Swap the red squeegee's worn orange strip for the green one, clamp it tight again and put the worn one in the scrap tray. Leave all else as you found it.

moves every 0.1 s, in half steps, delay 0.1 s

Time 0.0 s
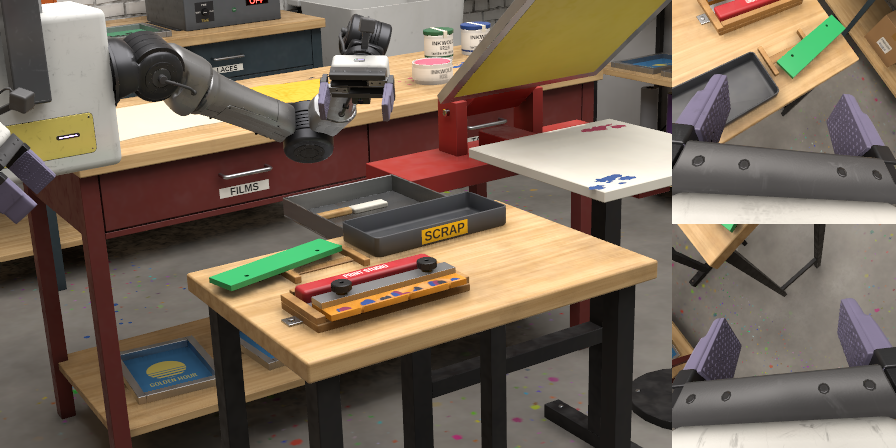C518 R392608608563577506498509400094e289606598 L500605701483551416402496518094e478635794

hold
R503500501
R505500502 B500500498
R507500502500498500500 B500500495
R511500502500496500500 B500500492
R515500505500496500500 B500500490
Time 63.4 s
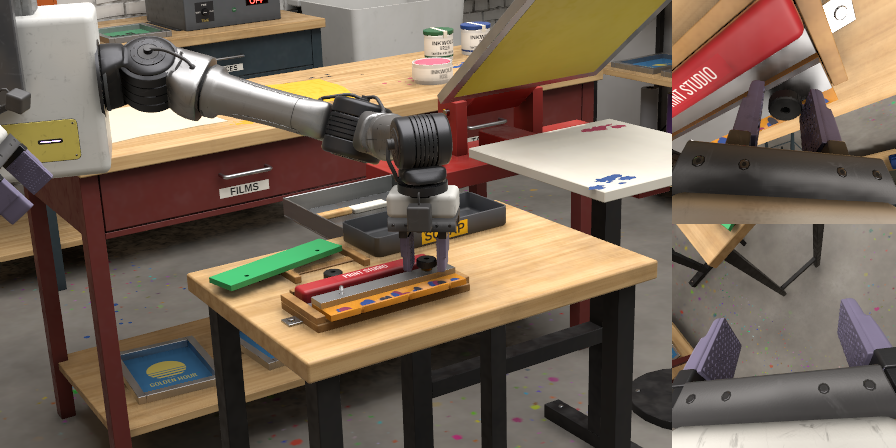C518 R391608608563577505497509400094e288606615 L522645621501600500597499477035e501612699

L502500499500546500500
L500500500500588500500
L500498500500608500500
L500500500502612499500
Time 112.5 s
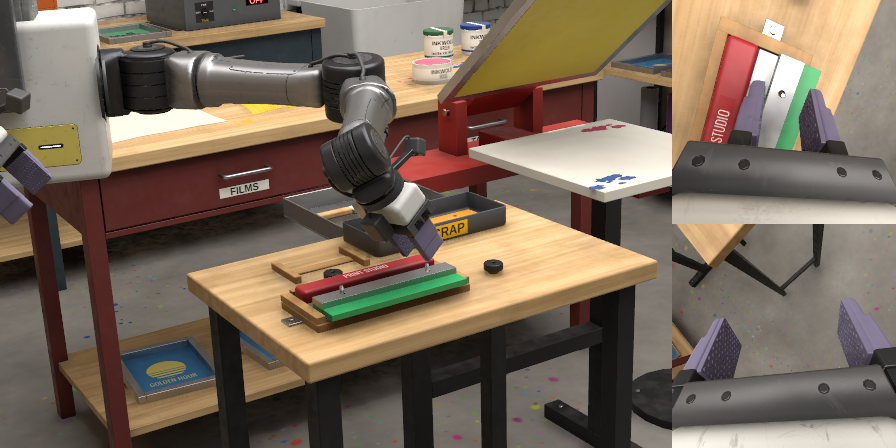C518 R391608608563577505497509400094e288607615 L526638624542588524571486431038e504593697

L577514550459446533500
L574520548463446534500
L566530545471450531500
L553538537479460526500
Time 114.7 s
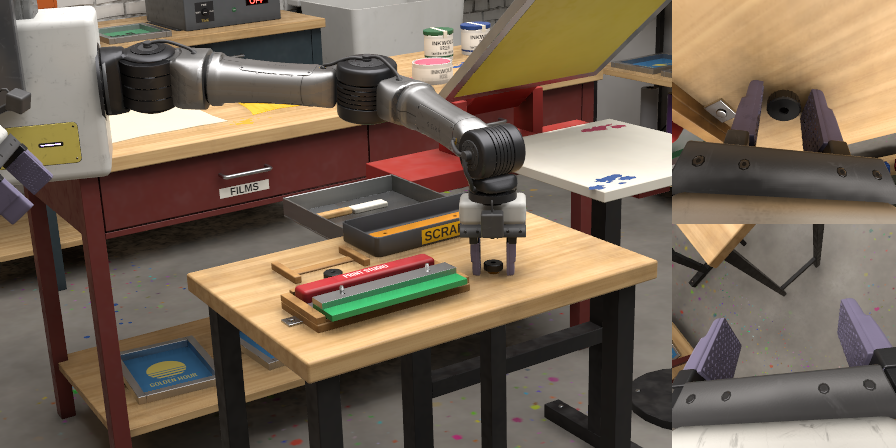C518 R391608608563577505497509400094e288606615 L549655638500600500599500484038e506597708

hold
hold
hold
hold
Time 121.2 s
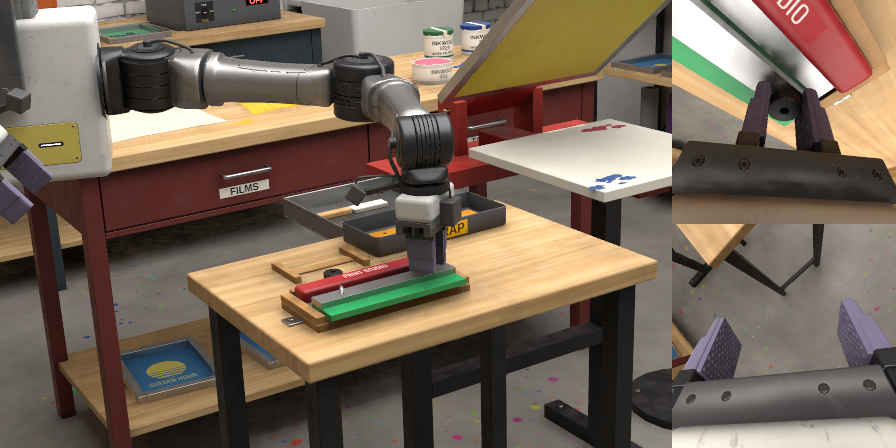C518 R391608608563577505497509400094e288606615 L523645621500600499563500578026e505596701

L500500500500566500508
hold
hold
hold
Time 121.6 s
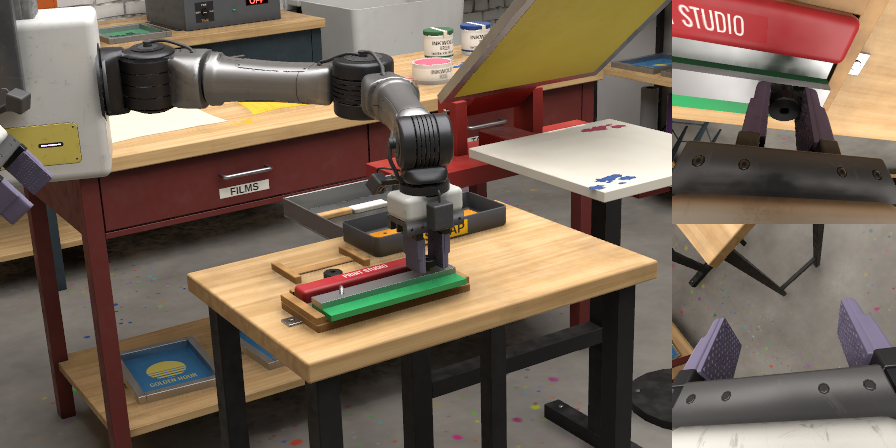C518 R391608608563577505497509400094e288607615 L523645621500600499588500547034e505595701

L500500500500500500500
L500500500500492500500
L500500500500454500500
L500500500500412500500
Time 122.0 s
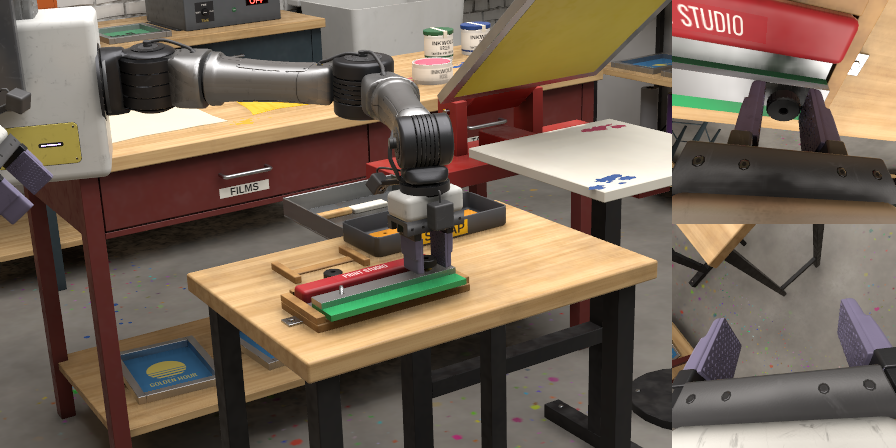C518 R391608608563577505497509400094e288607615 L523645621500600499585500553034e505595701

L500500500500392500500
L500500500500388500500
L500500500500388500500
L500502500500390500500
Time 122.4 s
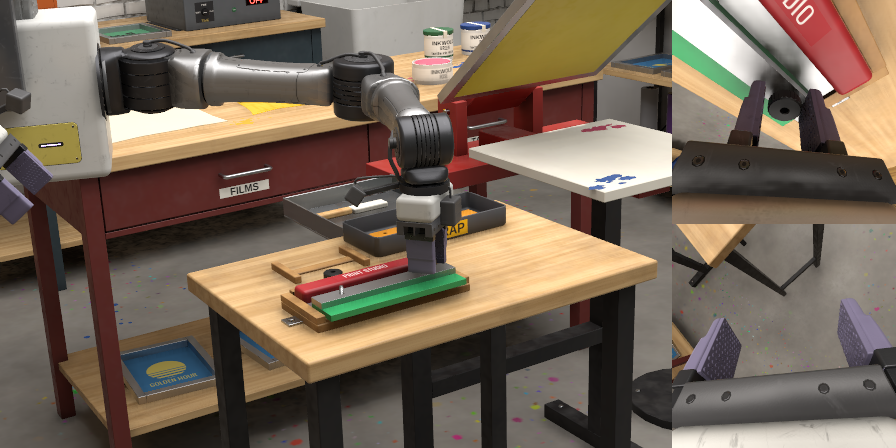C518 R391608608563577505497509400094e288607615 L523645621500600500522500598034e505595701

L500502500500388500500
L500500500500388500500
L500498500500388500500e500496500
L500500500499388498500
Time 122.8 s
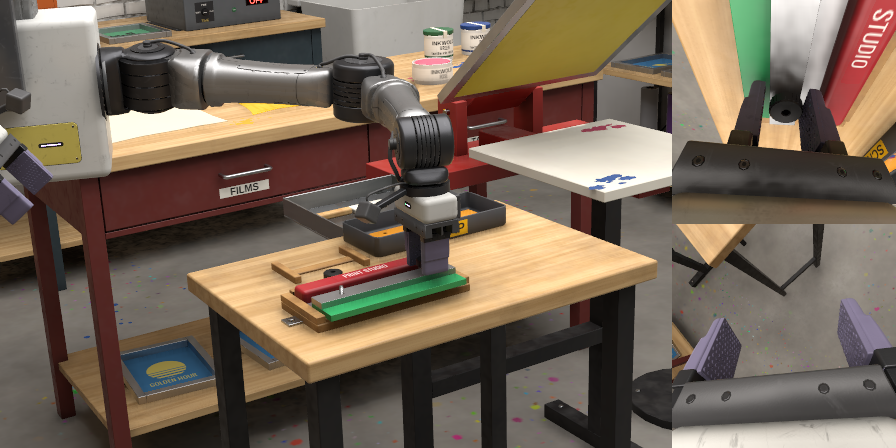C518 R391608608563577505497509400094e288606615 L523645621500600500443500582034e505595701

L500500500499388498500
L501500502498388501500
L500500500498388501500
L500500500500388500500
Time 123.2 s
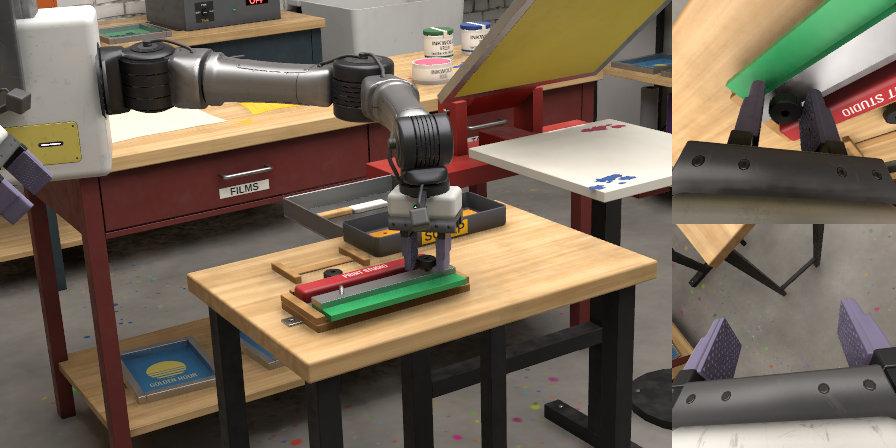C518 R391608608563577505497509400094e288606615 L523645621500600499401500512034e505596701

L500500500500390500500e501492502
L500500500500388500500
L500500500500388500500
L500500500500388500500
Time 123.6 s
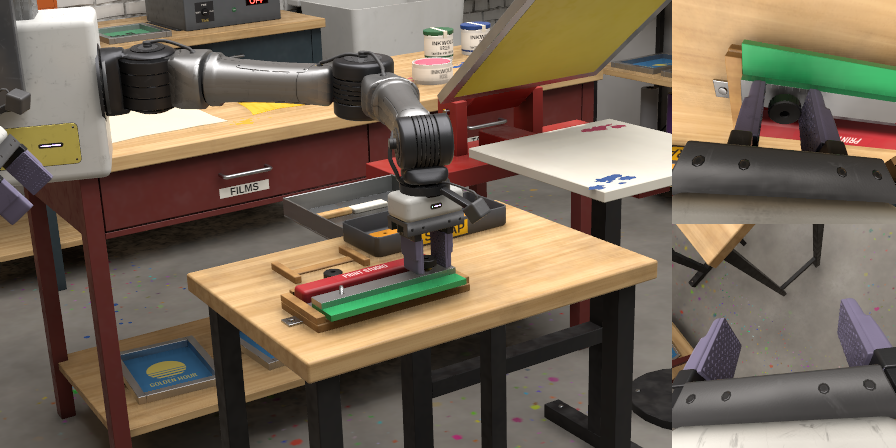C518 R391608608563577505497509400094e288607615 L523645621500600500424500435034e505595701

L500500500500390500500
L500500500500390500500
L500500500500388500500
L500500500500388500500
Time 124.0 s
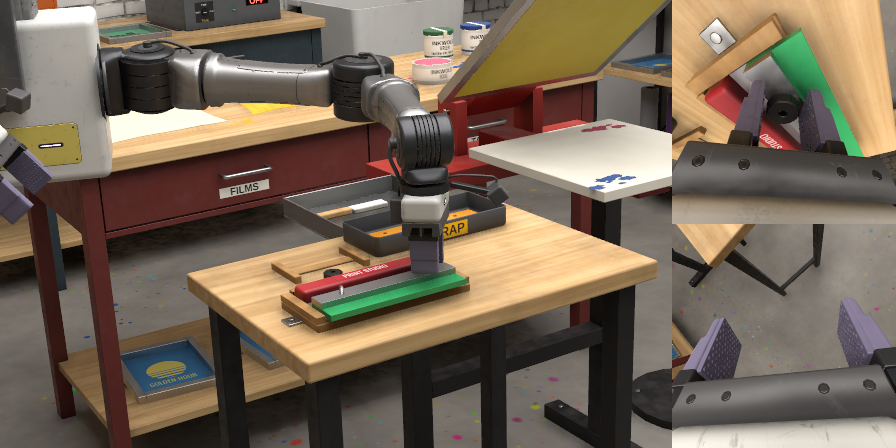C518 R391608608563577505497509400094e288607615 L523645621500600500497500400034e505596701

L500500500500388500500
L500500500500388500500e500494500
L500500500500388500500
L500500500499396498500
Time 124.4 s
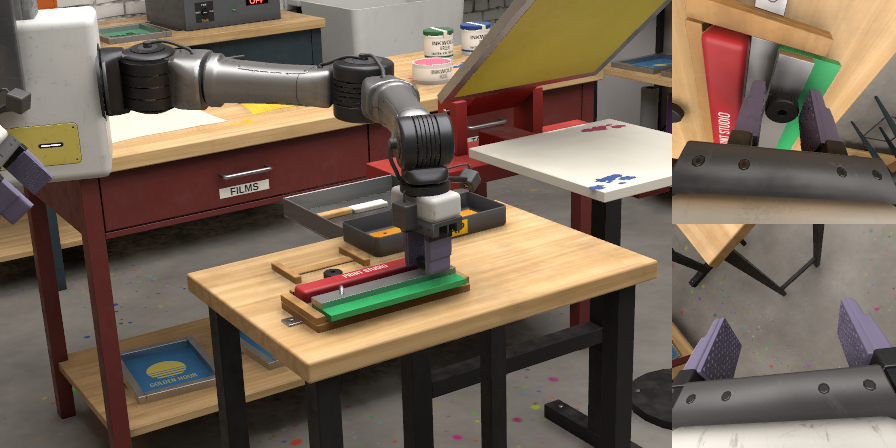C518 R391608608563577505497509400094e288606615 L523645621500600500572500431034e505595701

L500500500500436500500
L500500500500476500500
hold
L500500500500500500480
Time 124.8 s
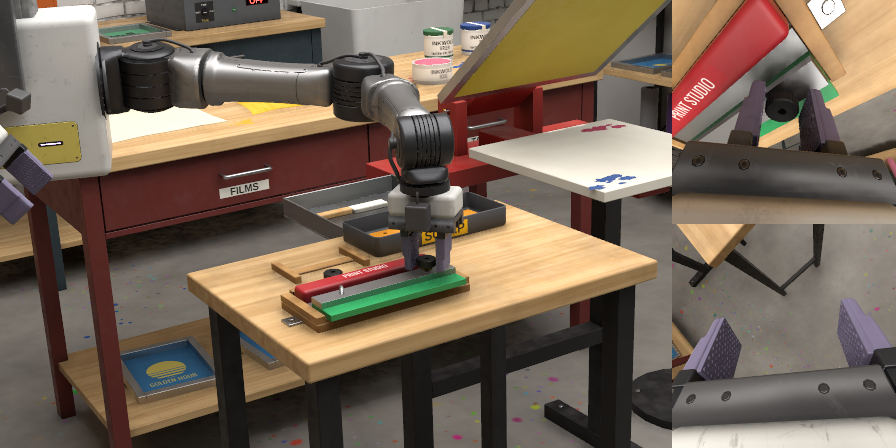C518 R391608608563577505497509400094e288606615 L523645621500600500593500465034e505595701

hold
hold
hold
hold
hold
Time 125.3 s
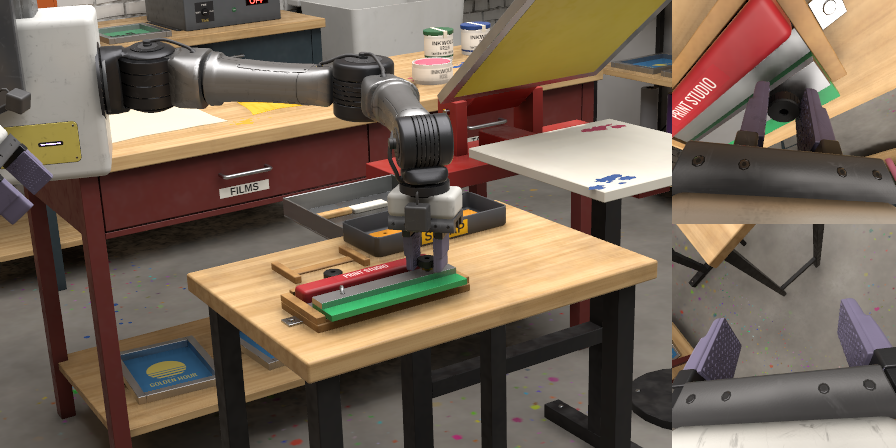C518 R391608608563577505497509400094e288606615 L523645621500600500593500464027e505595701

hold
hold
L502500499500546500500
L502500499500594500500
L502500499500610500500
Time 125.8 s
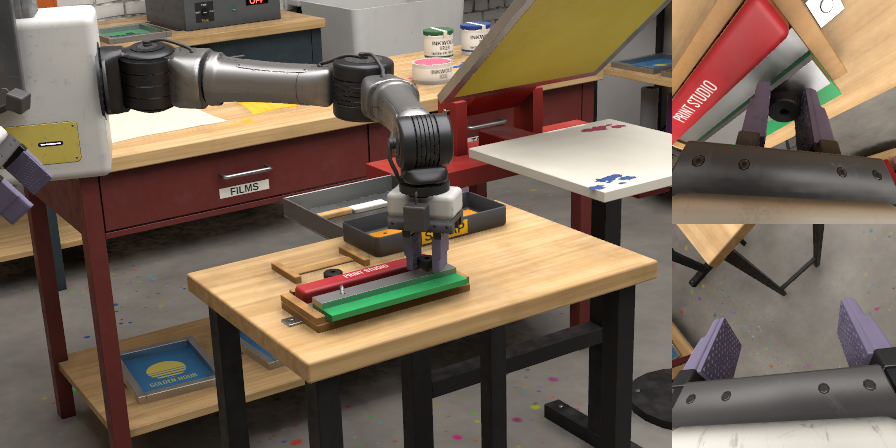C518 R391608608563577505497509400094e288606615 L523645621500600500583500444026e505596701

L502500499500612500500
L502500499500614500500
L502500499500612500500
L502500499500612500500e501492502
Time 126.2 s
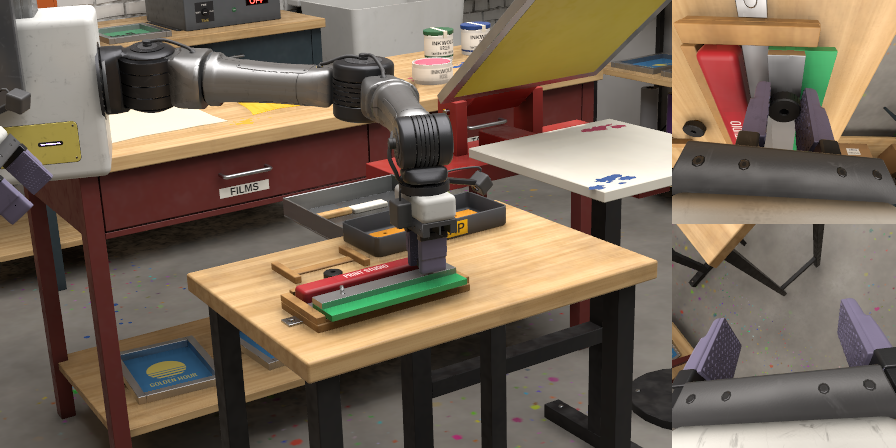C518 R391608608563577505497509400094e288606615 L523645621500600500514500401026e505596701

L502500499500612500500
L502500499500612500500
L502500499500614500500
L501500497500614500500
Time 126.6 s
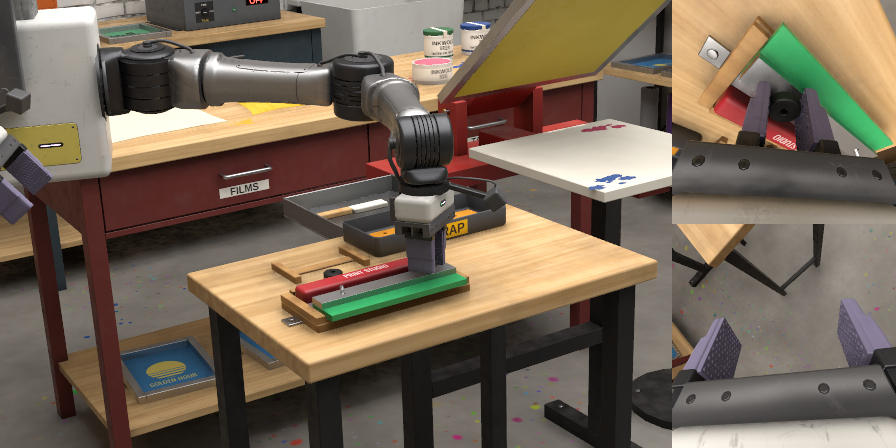C518 R391608608563577505497509400094e288607615 L523645621500600499436499423026e505595701

L501500497500612500500
L501500497500612500500
L501500497499612498500
L501500497499614498500
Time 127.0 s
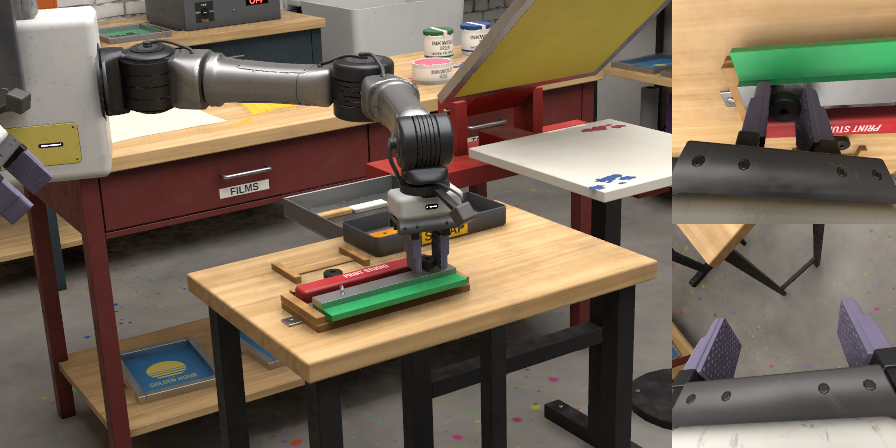C518 R391608608563577505497509400094e288607615 L523645621500600500400500495026e505596701

L501500497500614500500
L501500497500612500500e499496498
L499500498499612498500
L499500498499612498500
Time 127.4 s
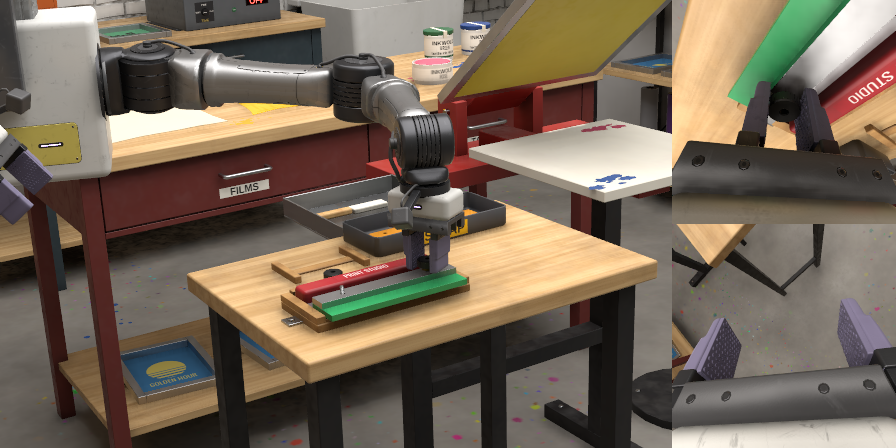C518 R391608608563577505497509400094e288606615 L523645621500600500430500571026e505595701

L499500498500612500500
L499500498500612500500
L499500498500612500500
L499500498500612500500e500494500
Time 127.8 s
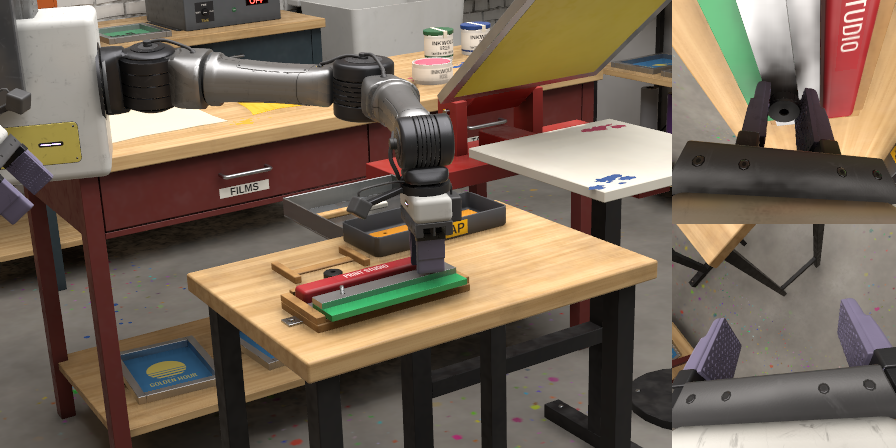C518 R391608608563577505497509400094e288606615 L523645621500600500505500600026e505596701

L500500500500612500500
L500500500500612500500
L500500500500604500510
L500500500500566500508
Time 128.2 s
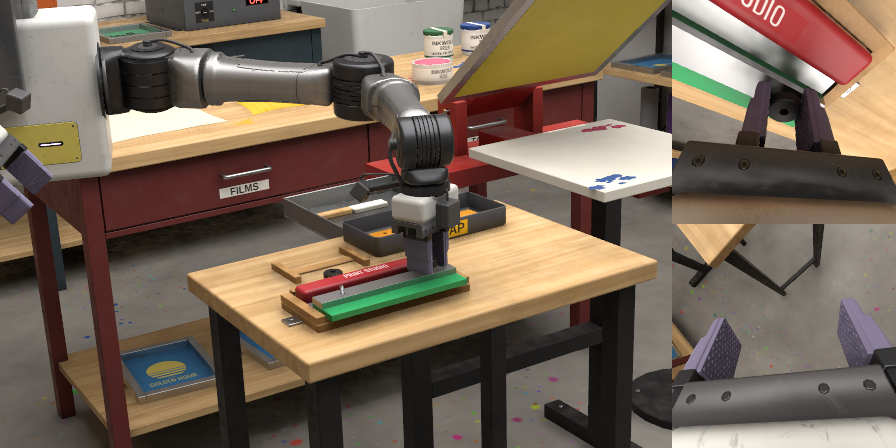C518 R391608608563577505497509400094e288606615 L523645621500600500577500564026e505595701

L500500500500524500500
hold
hold
hold
